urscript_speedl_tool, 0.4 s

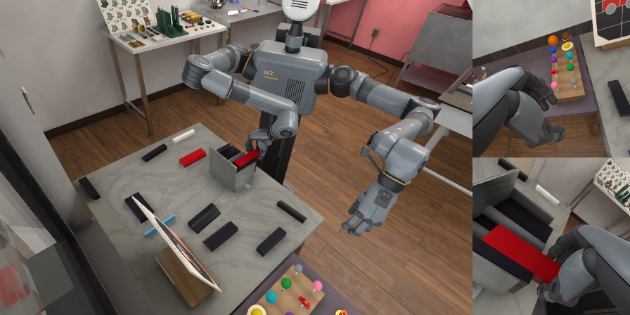R 123 750 813, -2 100 -4, -68 1 73, 34, tips 17 20 123, 26 71 125, 6 71 124, -13 42 56. L 356 622 424, -14 97 21, 44 -13 89, 35, tips 16 -21 124, 26 -73 124, 6 -72 125, -13 -41 67. Base. Camera 854, 4 69 72, 100 -6 0

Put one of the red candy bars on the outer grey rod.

speedl(in_tool([0.000, 0.000, 0.000, 0.00, 0.00, 0.00]), a=5) # right
rq_move(135) # right
set_thumb([0.000, -0.016, 0.000]) # right
set_index([0.003, 0.015, 0.000]) # right
set_middle([0.000, 0.017, 0.000]) # right
set_ring([0.000, -0.003, 0.013]) # right
speedl(in_tool([0.000, 0.000, 0.000, 0.00, 0.00, 0.00]), a=5) # left
rq_move(162) # left
set_thumb([0.000, 0.000, 0.000]) # left
set_index([0.000, 0.000, 0.000]) # left
set_middle([0.000, 0.000, 0.000]) # left
set_ring([0.000, 0.000, 0.000]) # left
set_base([0.000, 0.000, 0.000])
